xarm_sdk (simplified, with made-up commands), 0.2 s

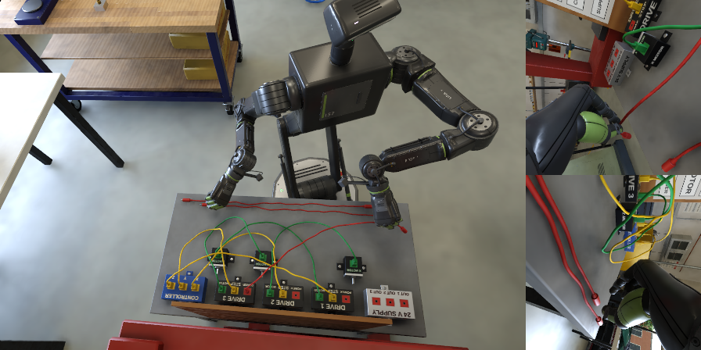R 184 -529 44, -26 -72 -64, 94 -33 -1, 11, tips 15 28 124, 15 65 126, 6 43 74, -10 40 66, -22 39 59. L 471 35 123, 20 49 -85, -93 37 -1, 0, tips 15 -39 125, 17 -53 126, 6 -45 63, -10 -43 56, -22 -42 51. Base. Camera 718 -380 1137, -47 6 -88, 26 96 -8
right.set_servo_cartesian([184.2, -529.3, 43.5, -179.3, 50.2, 71.3])
right.set_gripper_position(101)
right.move_thumb(14.6, 28.1, 124.3)
right.move_index(14.8, 65.4, 125.7)
right.move_middle(6.1, 43.4, 74.3)
right.move_ring(-10.1, 39.7, 65.7)
right.move_little(-21.7, 38.7, 59.4)
left.set_servo_cartesian([471.4, 35.5, 122.5, -179.6, 32.0, -111.7])
left.set_gripper_position(0)
left.move_thumb(14.6, -39.2, 125.4)
left.move_index(16.6, -53.4, 126.2)
left.move_middle(6.5, -44.8, 62.9)
left.move_ring(-10.1, -42.6, 55.6)
left.move_little(-21.9, -41.8, 50.8)
base.move(0.0, 0.0, 0.0)

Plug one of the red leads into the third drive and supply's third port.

right.set_servo_cartesian([184.3, -529.4, 43.4, -179.2, 50.2, 71.4])
right.move_index(14.4, 65.2, 125.6)
right.move_middle(5.8, 44.0, 74.6)
right.move_ring(-10.2, 39.9, 65.3)
right.move_little(-21.5, 38.6, 59.5)
left.set_servo_cartesian([457.8, 36.7, 90.9, -180.0, 33.1, -109.0])
left.move_thumb(16.8, -60.2, 116.7)
left.move_index(20.1, -32.4, 117.4)
left.move_middle(6.5, -44.9, 62.9)
left.move_ring(-10.6, -42.1, 56.0)
left.move_little(-21.5, -41.7, 51.1)
base.move(0.0, 0.1, 0.0)
